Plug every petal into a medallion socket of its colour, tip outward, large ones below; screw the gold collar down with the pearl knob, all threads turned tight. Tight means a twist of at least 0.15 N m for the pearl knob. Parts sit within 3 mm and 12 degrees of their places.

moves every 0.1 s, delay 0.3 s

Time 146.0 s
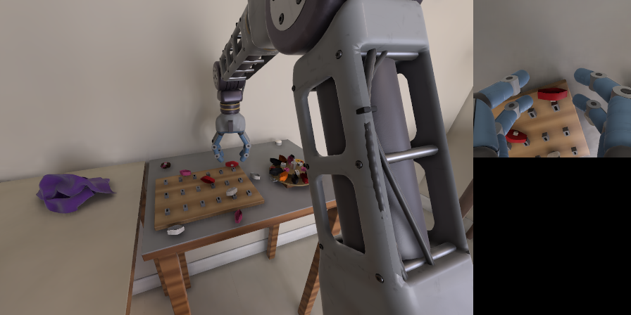C528 R496579397502600500600498502054t518465646i518535647m482535647r482466646e521488311 E481528

R500502500
hold
hold
Rt500503500i500497500m500497500r500503500
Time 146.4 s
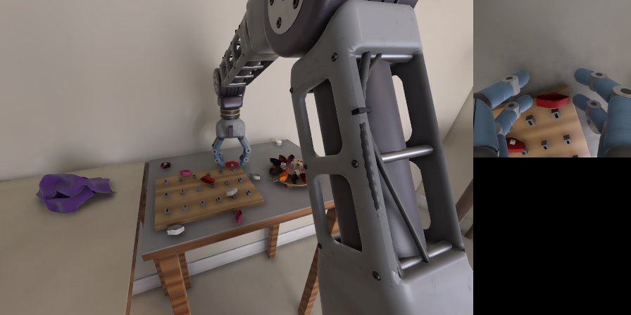C528 R496581397502600500600498502054t518465646i518535647m482535647r482466646e521489311 E481528

Rt500505500i500495500m500495500r500505500
Ri500495500
Rt500505500i500495500m500495500r500505500
Rt500505500i500495500m500495500r500505500
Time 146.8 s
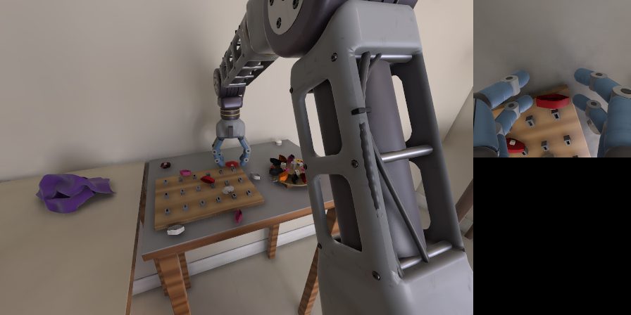C528 R496581397502600500600498502050t518467647i518533647m482533647r482467646e521489311 E481528

Rt500502499i500496499m500497499r500503499
Rt500502499i500495499m500495499r500505499
R500499500
R500491500
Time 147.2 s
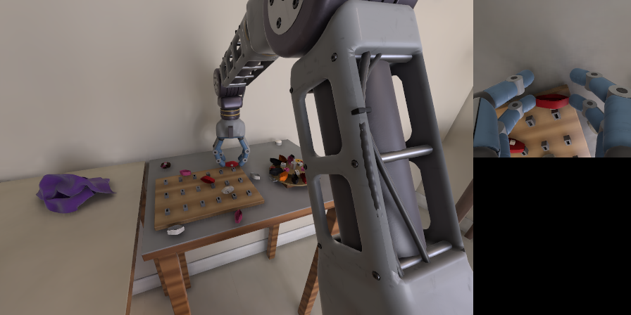C528 R496581397502600500600498502038t518473646i518527647m482529647r482471646e521489311 E481528

R501483501502498500500
R502483504510493501500
R504487508518488502500
R507492510524484504500
